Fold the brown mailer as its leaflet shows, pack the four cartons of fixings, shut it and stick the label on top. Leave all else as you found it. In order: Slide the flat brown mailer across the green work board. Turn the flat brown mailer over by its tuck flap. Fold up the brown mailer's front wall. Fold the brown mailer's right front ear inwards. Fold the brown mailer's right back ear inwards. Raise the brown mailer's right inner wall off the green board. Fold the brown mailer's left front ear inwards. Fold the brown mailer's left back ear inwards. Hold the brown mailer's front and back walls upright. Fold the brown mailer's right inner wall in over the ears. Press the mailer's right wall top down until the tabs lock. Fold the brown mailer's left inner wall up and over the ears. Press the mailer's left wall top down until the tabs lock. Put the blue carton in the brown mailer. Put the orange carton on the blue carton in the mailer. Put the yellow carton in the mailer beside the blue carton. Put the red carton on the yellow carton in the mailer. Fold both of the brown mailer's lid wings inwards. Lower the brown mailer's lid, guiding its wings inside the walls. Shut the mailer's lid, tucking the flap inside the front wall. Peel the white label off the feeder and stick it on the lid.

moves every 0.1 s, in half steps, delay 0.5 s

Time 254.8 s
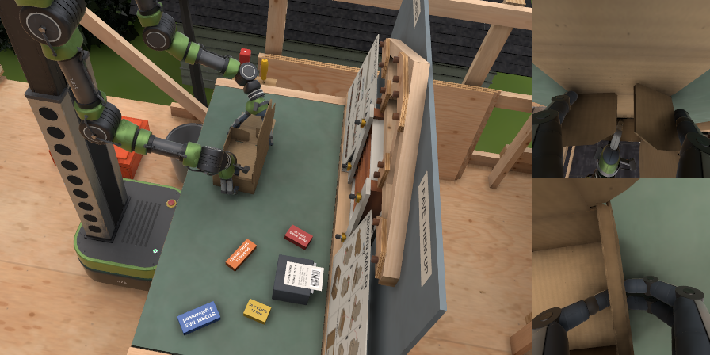C553 R499860508527596492473500404008t500486627i512511627m488512628e397781506 L511855563482569430596496472126t500581642i512432648m488418643e426779614

R499514499477500507500
R496516498478500506500
R496518498483500505500t500511494m500489496
R496518498487500504500
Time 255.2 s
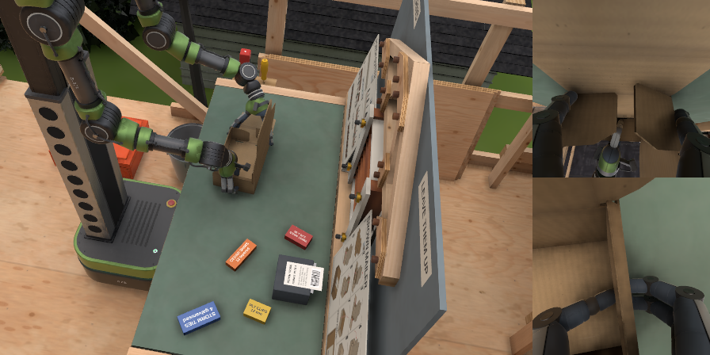C553 R499860507524595479473485405006t500488625i512511627m488511627e398781506 L511855563482569430596496472126t500581642i512432648m488418643e426779614

R496516498
hold
hold
hold
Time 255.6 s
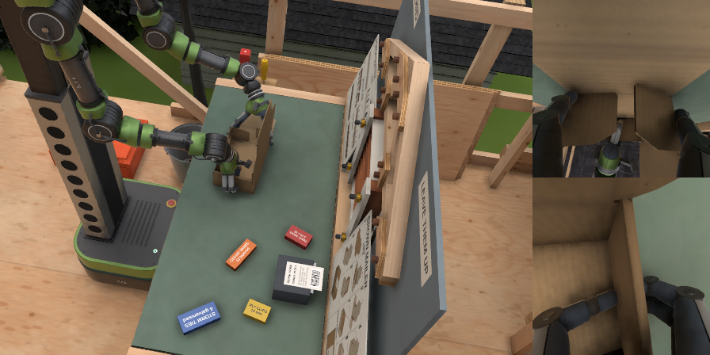C553 R499861507522592468473474407005t500490623i512512627m488511627e399781507 L511855563482569430596496472126t500581642i512432648m488419643e426779614

L497496497t500495502m500508504
L497490497t500499500m500500501
L499486499t500501499i500498500m500498499
L499482499i500499500m500500499
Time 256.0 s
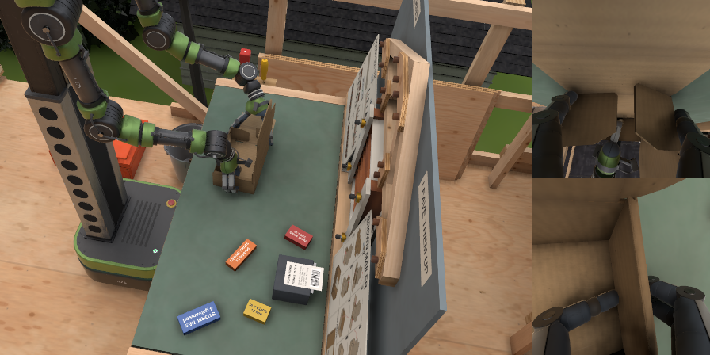C553 R499861507521592466473472408004t500490623i512512627m488511627e400781507 L511855563482569430596496472126t500581642i512432648m488419643e427779614

L499486499t500502499i500498500m500499499
L499490501t500501500m500500499
L501494507t500509494i500485492m500492494
L503496516t500509493i500484490m500494495
L506492527t500506496i500485491m500496497
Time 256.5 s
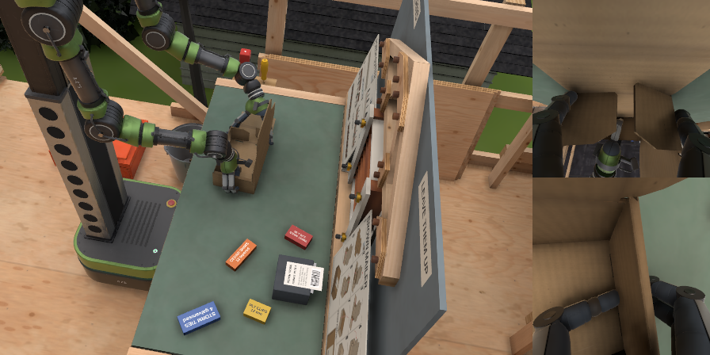C553 R499861507521592466473472408003t500491623i512512627m488511627e400781507 L510853563482569430596497472126t500582641i512430648m488417642e425780614

L509486537t500501499
L512480546t500498501i500496497
L507474550500502497500t500494504i500504503m500506504
L487470549508510488500t500487508i500512507m500513508
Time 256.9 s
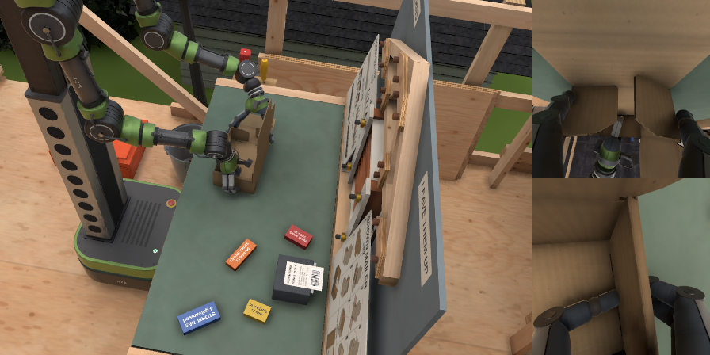C553 R499861507521592466473472408003t500491623i512512627m488511627e400781507 L510852563483569430596496472126t500587639i512424646m488414640e425780614

L459466547516524475500i500511507m500513508
L430458554526540458500t500489507i500512506m500513506
L410446562533554444500t500490503i500511503m500511503
L403442560538562434500t500491502i500503502m500504502
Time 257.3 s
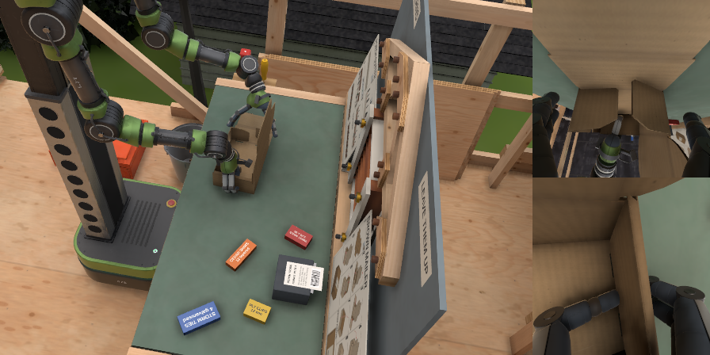C553 R499861507521592466473472408003t500491623i512512627m488511627e400781507 L512849571483569430596496472126t500589637i512414639m488412638e425780616

L408442553539566430500t500495500i500505500m500504500
L419448535538566428500t500498501i500503501m500503501
L430452517535566428500t500496502i500507501m500507501
L444462491532566428500t500499500i500499500m500499500
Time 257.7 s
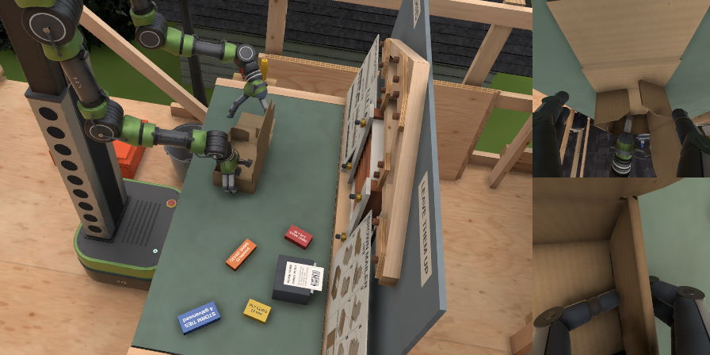C553 R499861507521592466473472408003t500491623i512512627m488511627e400781507 L503842581487581443586481452126t500575645i512427646m488428646e411782616

L458470468531566427500t500495501i500502501m500502501
L469482439528566424500t500501499i500499499m500499499
L481490415525566423500t500499500i500502500m500502500
L489502389523564423500t500496502i500505501m500505501
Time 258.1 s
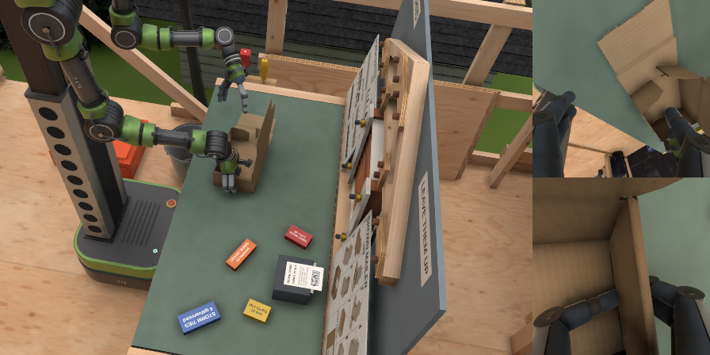C553 R499861507521592466473472408003t500491623i512512627m488511627e400781507 L490834588504593463554467422122t500570646i512432647m488431647e390781615

L496510369520564423500t500502499i500499499m500499499
L497518353518562425500i500498499
L501520343515560427500
L506524345509554435500
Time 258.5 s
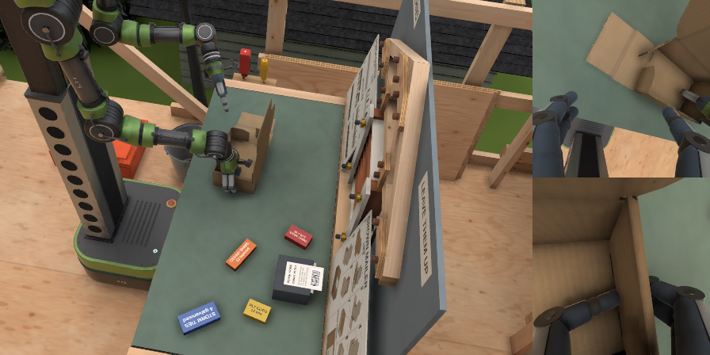C553 R499861507521592466473472408003t500491623i512512627m488511627e400781507 L483829582534590474503471404117t500567646i512433647m488433647e377778618

L514526353503546446500m500499500
L527528374496534463500
L537530397491522481500
L539526427489512497500
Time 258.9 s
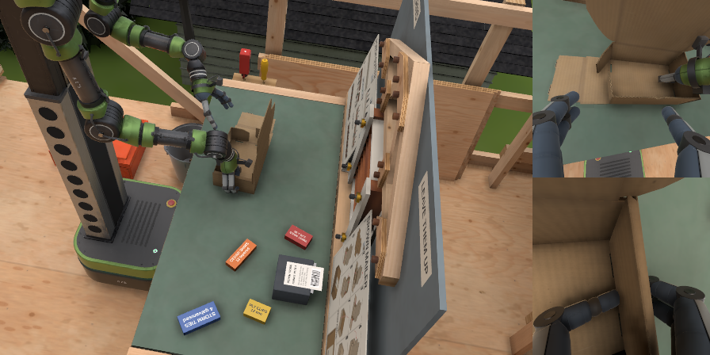C553 R499861507521592466473472408003t500491623i512512627m488511627e400781507 L483830560561572466458492409118t500568646i512433647m488433647e380778628

L537520454490506504500
L524512476491502505500
hold
hold
